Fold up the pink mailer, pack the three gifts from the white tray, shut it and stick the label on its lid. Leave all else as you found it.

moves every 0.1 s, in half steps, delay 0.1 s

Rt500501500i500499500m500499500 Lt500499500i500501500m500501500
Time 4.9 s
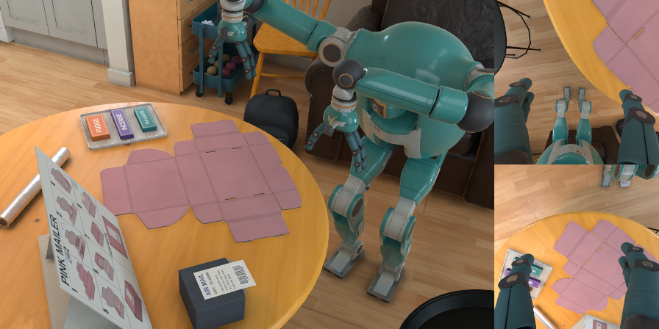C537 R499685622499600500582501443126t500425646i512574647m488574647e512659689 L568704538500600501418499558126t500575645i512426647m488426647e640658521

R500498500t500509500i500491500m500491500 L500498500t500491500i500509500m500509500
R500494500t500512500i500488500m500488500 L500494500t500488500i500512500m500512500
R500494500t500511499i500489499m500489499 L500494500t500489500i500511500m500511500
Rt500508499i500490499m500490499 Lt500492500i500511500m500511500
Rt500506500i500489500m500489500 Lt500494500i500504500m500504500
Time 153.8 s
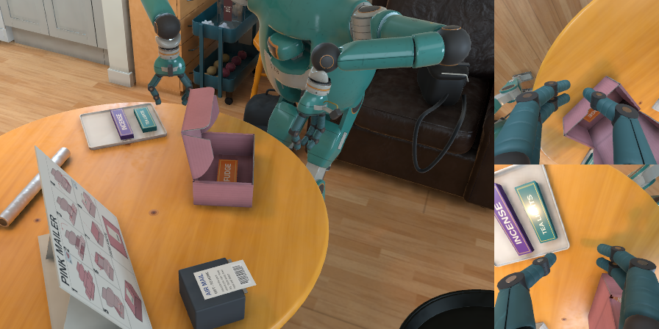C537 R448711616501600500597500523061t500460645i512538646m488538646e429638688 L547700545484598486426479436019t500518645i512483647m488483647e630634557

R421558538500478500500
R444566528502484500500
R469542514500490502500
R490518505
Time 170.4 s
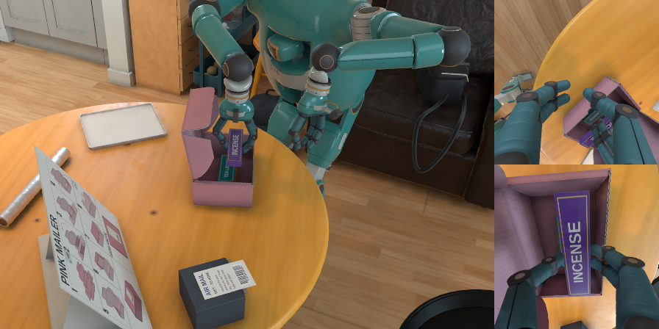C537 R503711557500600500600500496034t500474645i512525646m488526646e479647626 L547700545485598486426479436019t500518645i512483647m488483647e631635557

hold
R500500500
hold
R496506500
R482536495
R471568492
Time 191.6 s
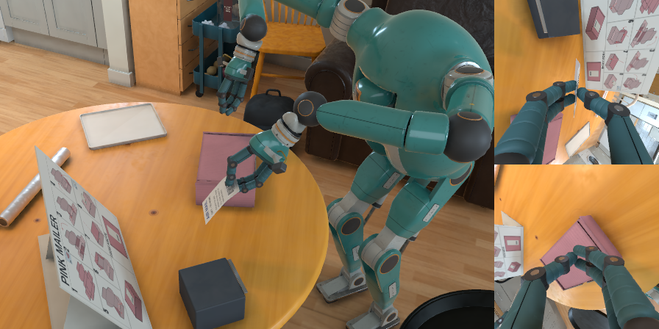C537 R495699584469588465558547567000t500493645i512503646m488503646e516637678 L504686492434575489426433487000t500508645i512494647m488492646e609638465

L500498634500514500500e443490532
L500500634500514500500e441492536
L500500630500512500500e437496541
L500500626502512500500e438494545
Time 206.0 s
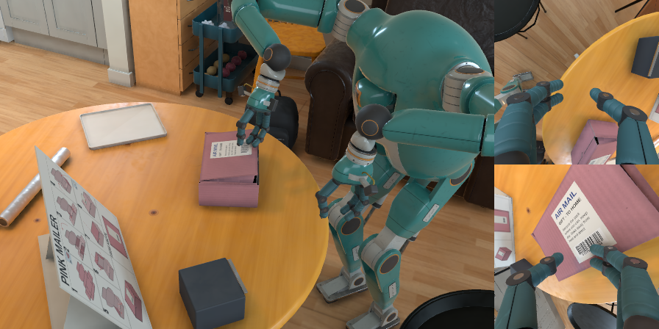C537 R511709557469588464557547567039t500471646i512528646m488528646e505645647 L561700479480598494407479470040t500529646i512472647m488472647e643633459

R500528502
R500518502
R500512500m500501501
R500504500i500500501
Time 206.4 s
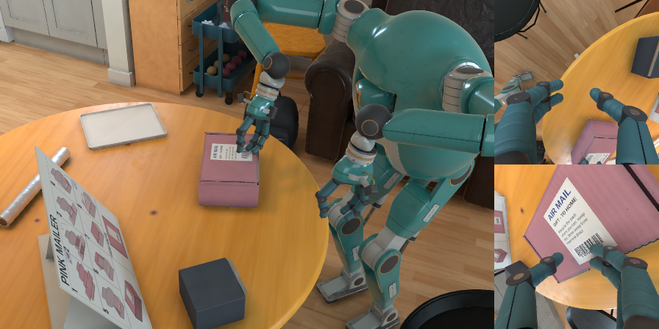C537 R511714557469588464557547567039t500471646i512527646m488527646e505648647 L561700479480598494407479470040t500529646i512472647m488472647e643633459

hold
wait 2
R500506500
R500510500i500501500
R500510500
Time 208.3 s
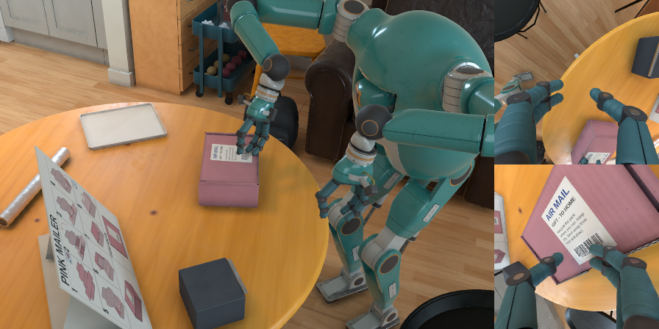C537 R511714557469588465557547568039t500471646i512527646m488527647e505648647 L561700479480598494407479470040t500529646i512472647m488472647e643634459

R500504500m500505501
R500502500
R500502500
R500500502i500506501
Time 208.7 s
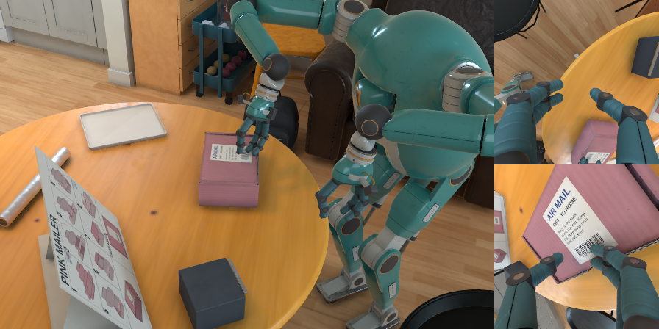C537 R511714557469588464557547567040t500471646i512528647m488529647e505648647 L561700479480598494407479470040t500529646i512472647m488472647e643634459

R500496502
R500490500m500502500
R500486500i500503500m500498499
R500484500i500497499m500496499
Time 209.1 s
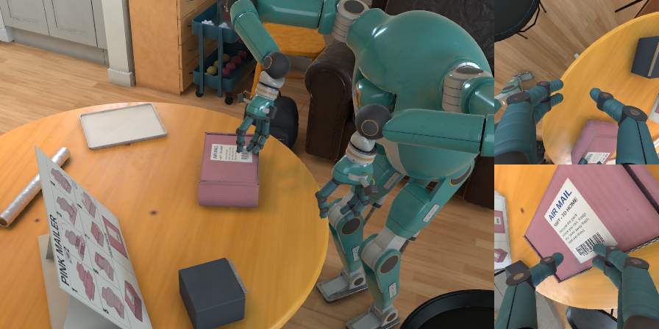C537 R511712557470588464557547567044t500471646i512533648m488531647e505647647 L561700479480598494407479470040t500529646i512472647m488472647e643634459

R500484500i500495499
R500488500i500495499
R500492500
hold
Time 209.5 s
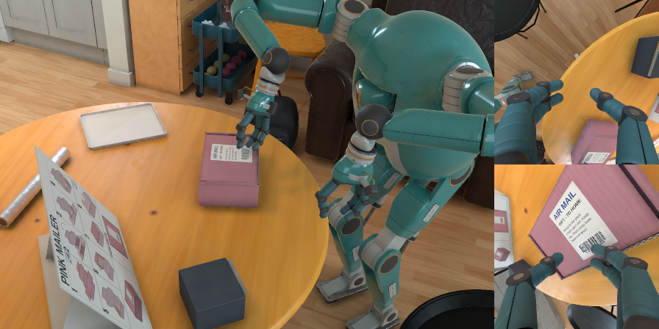C537 R511709557470588464557547567040t500471646i512528647m488528647e505646648 L561700479480598494407479470040t500529646i512472647m488472647e643633459

hold
hold
R502482552
R502464604e526464612
R493464622502502496500e538460627
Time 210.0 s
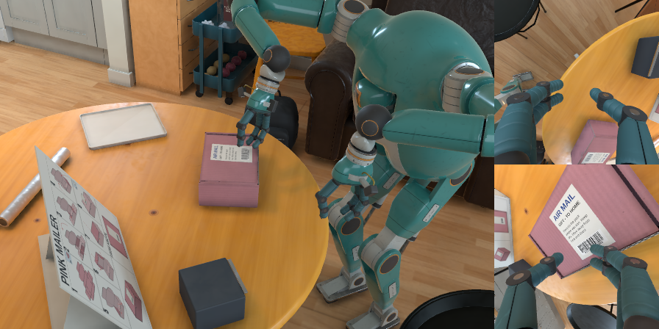C537 R511706565469588464557547567039t500471646i512528646m488528647e508642660 L561700478480598494407479470040t500529646i512472647m488472647e643634459

R479472617507506492500e549470618
R460480609513514485500e551472600
R446486604520520479500
R436490597522522478500
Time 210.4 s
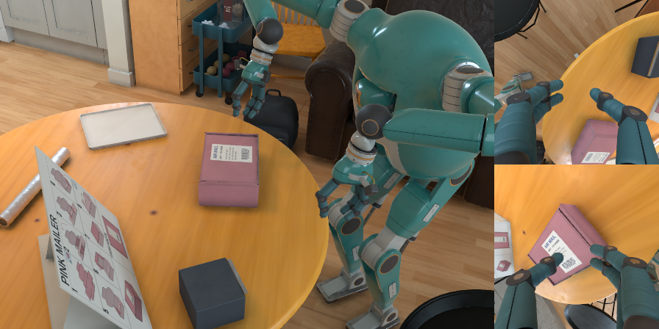C537 R505701591474592472565538565039t500471646i512528646m488528647e518636682 L561700479480598494407479470040t500529646i512472647m488472647e643633459

R433494587520520479500
R453496559515514487500
R478498526
R491500507504502500500
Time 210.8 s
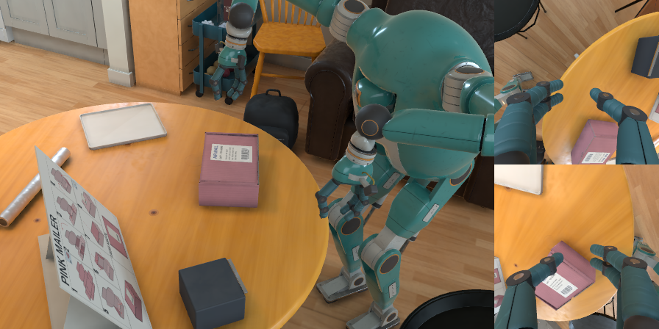C537 R494700607484598486577521560039t500471646i512528646m488528647e521636686 L561700479480598494407479470040t500529646i512472647m488472647e643633459

R498502502502502500500
hold
R500500498
hold
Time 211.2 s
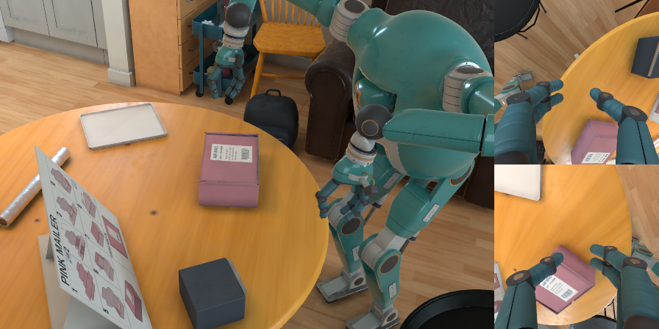C537 R493700607484598487577521560039t500471646i512528646m488528647e521636686 L561700479480598494407479470040t500529646i512472647m488472647e643633459

hold
hold
hold
hold
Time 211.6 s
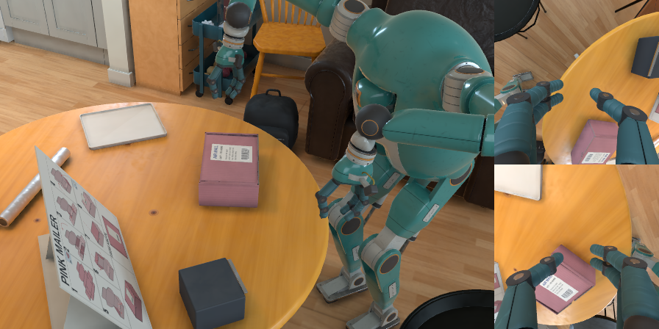C537 R493700607483598488577521560039t500471646i512528646m488528647e521636686 L561700479480598494407479470040t500529646i512472647m488472647e643633459

hold
hold
hold
hold
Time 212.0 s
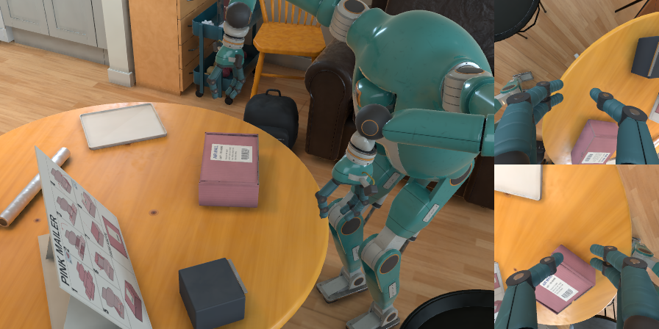C537 R493700607483598487577521560039t500471646i512528646m488528647e521636686 L561700479480598494407479470040t500529646i512472647m488472647e643633459

hold
hold
hold
hold
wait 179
done
